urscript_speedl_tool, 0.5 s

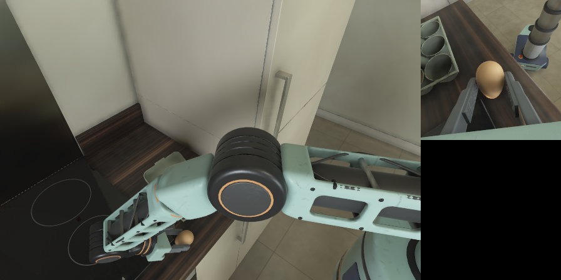R -75 688 329, 66 67 34, 45 0 -89, 40. Camera 705, 0 68 74, 100 0 0

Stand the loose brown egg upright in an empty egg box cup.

speedl(in_tool([0.031, 0.000, -0.023, 0.00, 0.00, 0.00]), a=5)
rq_move(130)
